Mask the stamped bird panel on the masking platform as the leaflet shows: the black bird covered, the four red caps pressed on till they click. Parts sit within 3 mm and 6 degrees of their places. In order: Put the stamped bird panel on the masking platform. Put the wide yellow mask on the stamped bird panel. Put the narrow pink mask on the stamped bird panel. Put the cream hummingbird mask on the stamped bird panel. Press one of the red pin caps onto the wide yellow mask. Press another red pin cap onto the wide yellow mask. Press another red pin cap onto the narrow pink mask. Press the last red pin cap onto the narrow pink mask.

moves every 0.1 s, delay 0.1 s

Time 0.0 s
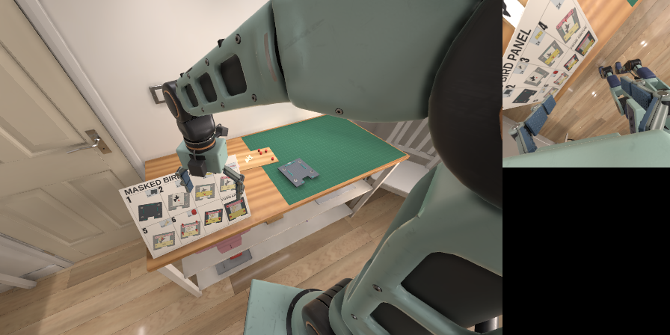C546 R471604324500600500598500482138e528505263 E510545

hold
E506510
E520532
E534556
E540566
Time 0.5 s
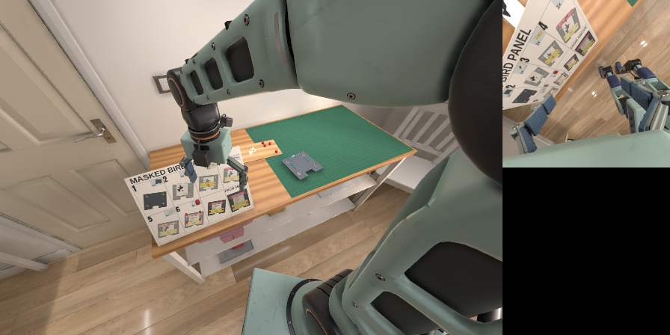C552 R477602326500600500597500476138e530503262 E514552

E531552
hold
hold
hold
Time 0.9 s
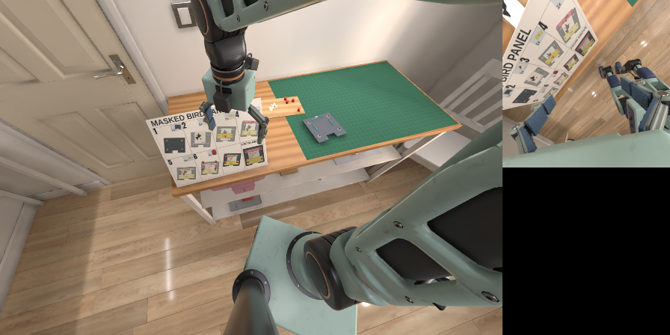C562 R487599330500600500594500466138e533499261 E520562

hold
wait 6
Re504500503
hold
hold
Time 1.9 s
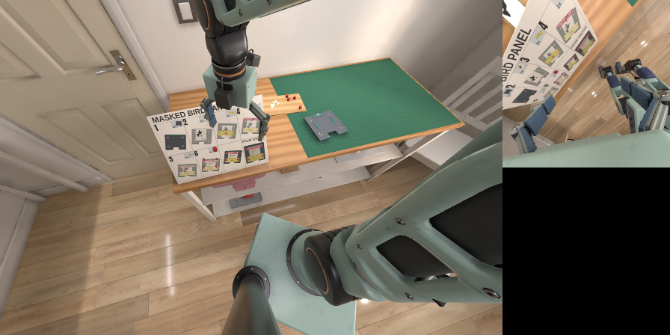C562 R488599330500600500594500465138e534499261 E520562

Re503500502
hold
hold
hold
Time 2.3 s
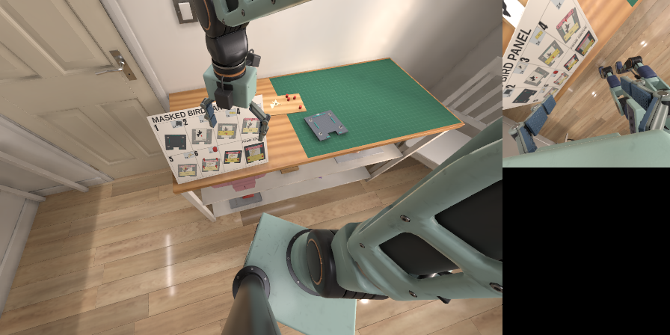C562 R488599330500600500594500466138e535499262 E520562

hold
B503498506
B508494517
B514490531
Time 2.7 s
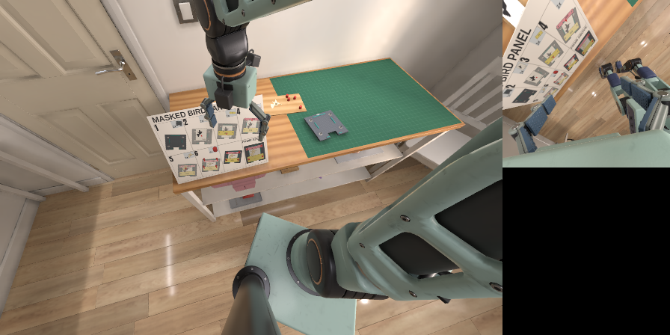C562 R488599330500600500594500466138e536499262 E520562

B520486543
B526483554
B530480563
B533478570
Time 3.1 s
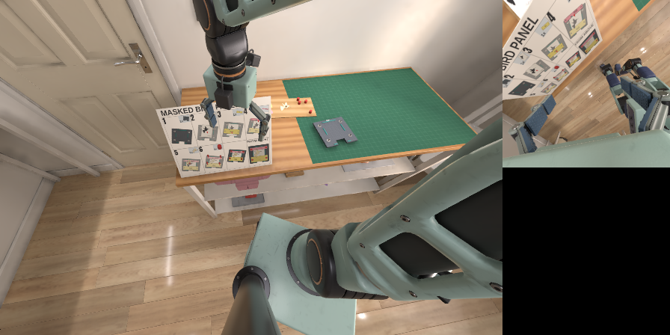C562 R488599330500600500594500466138e536499263 E520562

B534478572
B536477575
B535477575
B533478571
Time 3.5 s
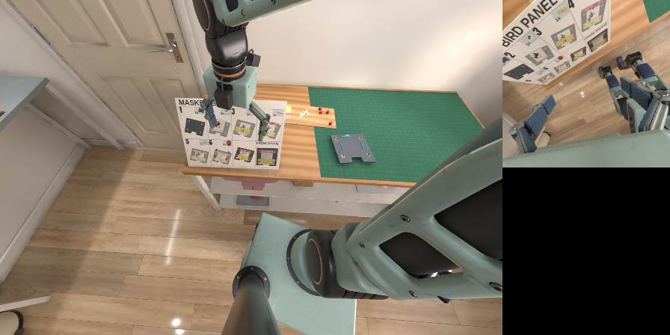C562 R488599330500600500594500466138e536499263 E520562

B531481565
B527483557
B522485547
B516489535
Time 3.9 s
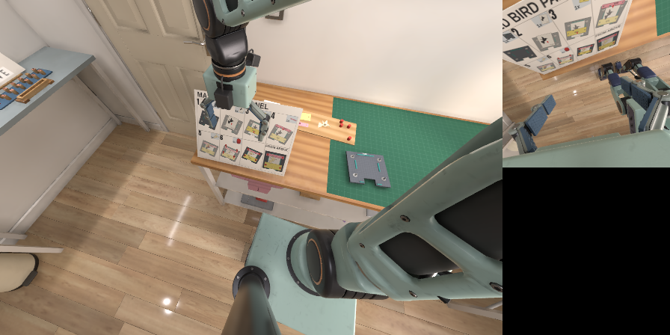C562 R488599330500600500594500466138e535499262 E520562

B510493522
hold
hold
hold
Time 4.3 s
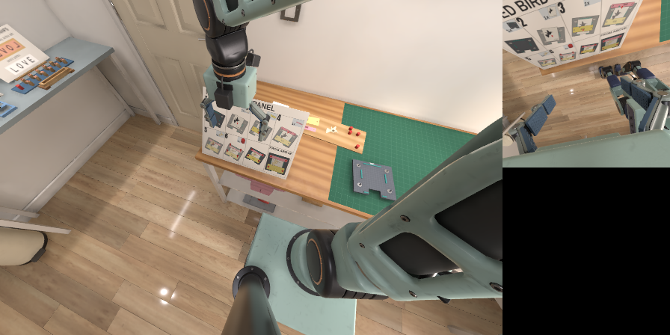C562 R488599330500600500594500466138e535499262 E520562

hold
hold
R505496509500500500471
R510491519
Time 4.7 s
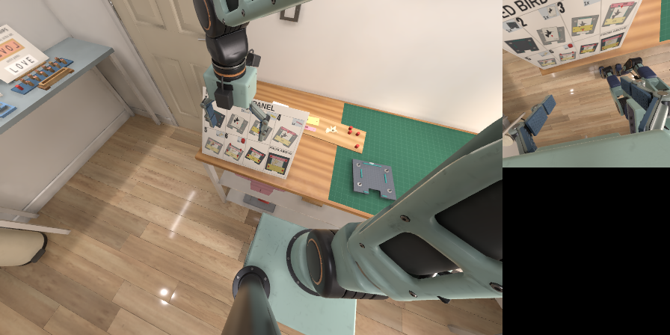C562 R488598331500600500594500466138e535499262 E520562

R516487531
R520486539
R525489548
R526495551
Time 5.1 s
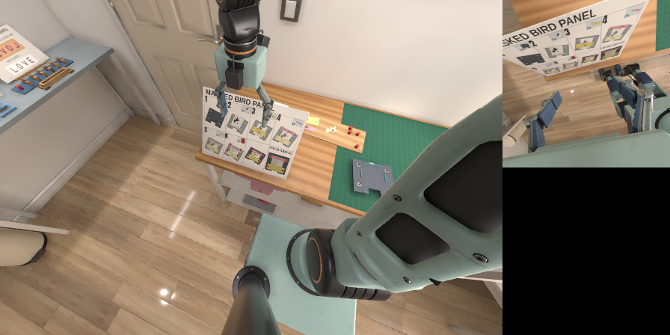C562 R495593345499600500594501466109e537502272 E520562

R527503554
R526511552
R525517552
R524521550
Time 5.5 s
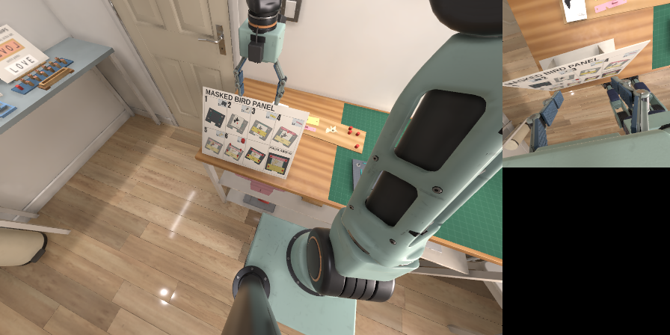C562 R507595368499600499594500465109e540509291 E520562

R523526549501501500500
R523530547
R521533545
R520536544
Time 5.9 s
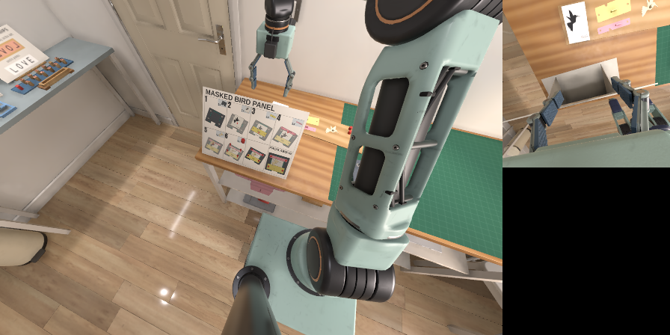C562 R518607389500600499594500465109e543523309 E520562

R518537540
R517538536
R513537529
R509535523
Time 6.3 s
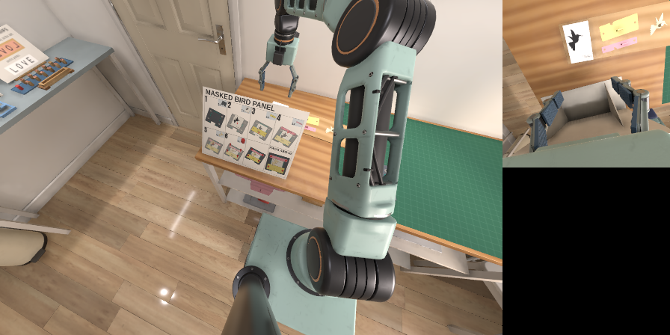C562 R526623406499600499593500464109e544539323 E520562

R505530515
R503526508
R501519504
R499513501e503505502
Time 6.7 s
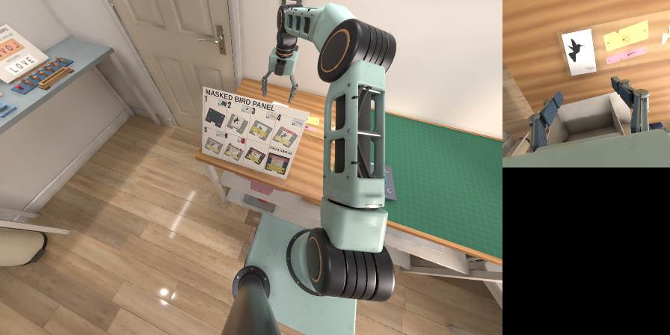C562 R529636411500600500594500465109e544547327 E520562

R499506500e503502501
Re501499500
hold
hold
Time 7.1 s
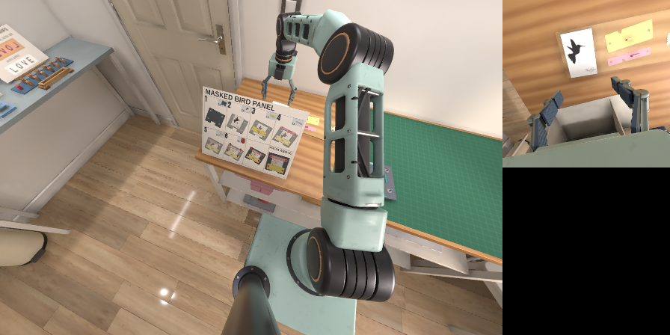C562 R528638412500600500594500465109e544547327 E520562

hold
hold
R502507505501501499500
R503516511502502499500
R505526517504503498500
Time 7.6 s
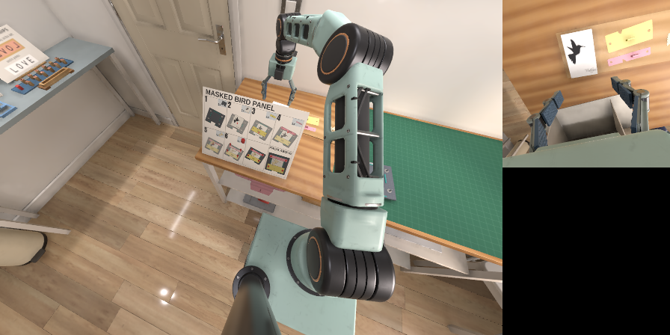C562 R529640413500600501593500464109e544550329 E520562

R507531520505504498500
R506531520506505498500
R506529519506504498500
R505523516504502498500
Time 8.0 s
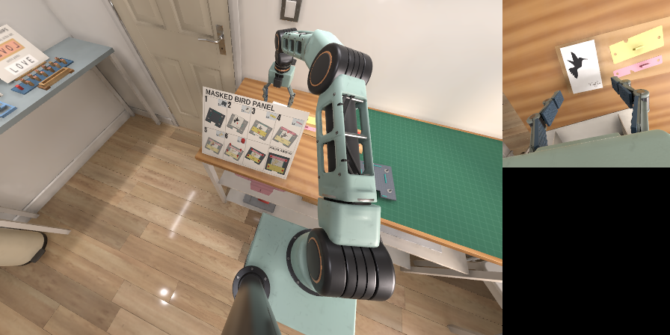C562 R531653421504600508591500458109e542560333 E520562

R505519513503502499500
R503514509
R502509506501500500500
R500504503
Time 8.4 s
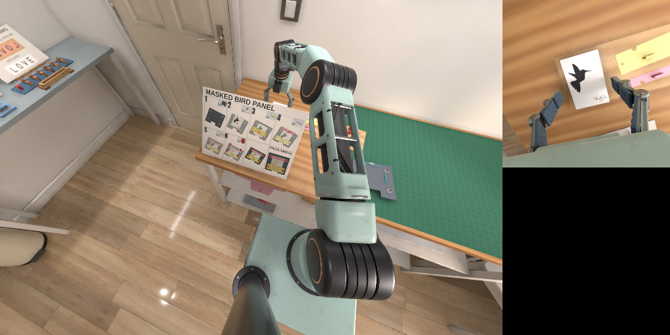C562 R533660426505599511590500456109e541567335 E520562

hold
hold
hold
hold
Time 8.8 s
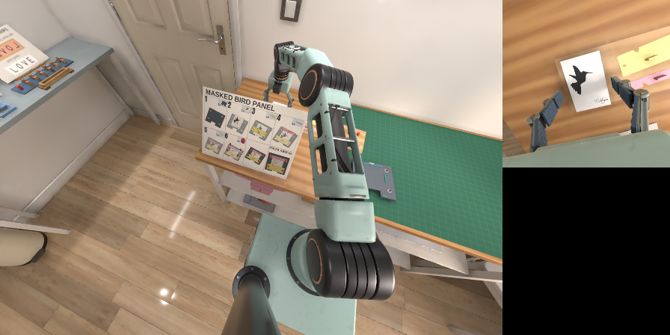C562 R533661427505599511590500456109e541568335 E520562

R501506500
R501511501
R501515501
R500514500501500500500
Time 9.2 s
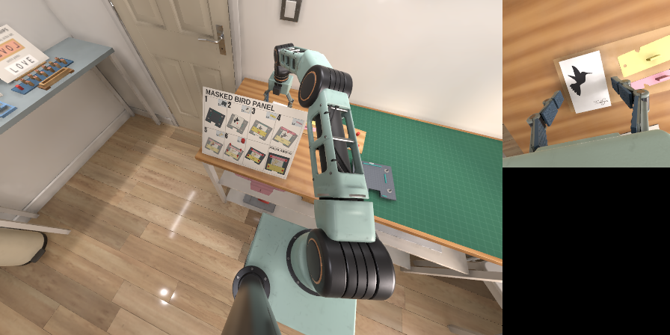C562 R534664427505599511590500456109e541570335 E520562

R500511499
R500507500
hold
R500502501
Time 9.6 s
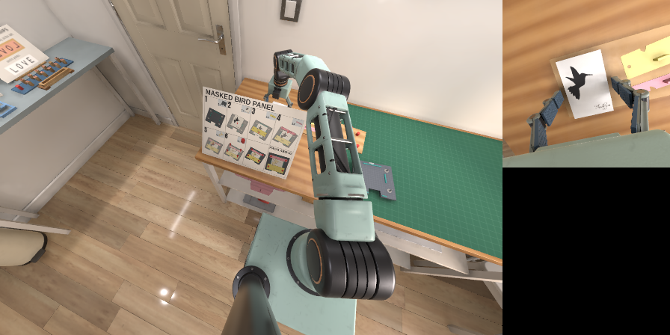C562 R534669427505599512590501456109e541571336 E520562

R500500500500500500479
R500500500
hold
hold
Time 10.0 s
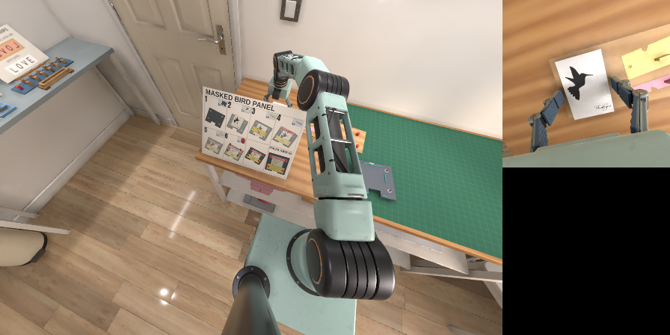C562 R534669427505599512590501456098e541572336 E520562

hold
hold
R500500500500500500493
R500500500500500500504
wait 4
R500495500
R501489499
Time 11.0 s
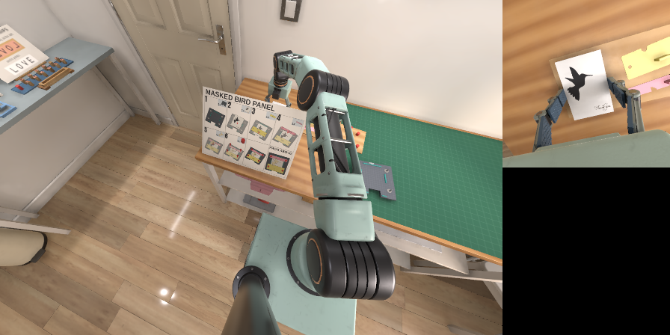C562 R534668427505599512590501456094e541571336 E520562

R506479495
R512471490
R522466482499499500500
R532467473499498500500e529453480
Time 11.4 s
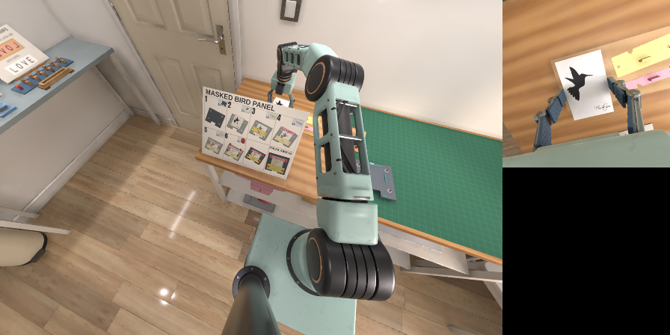C562 R539657423505599512590501457095e545558332 E520562

R540472466499498501500e534452474
R546477461499498501500e532456471
R546483459499497500500e529463471
R546486459499497500500
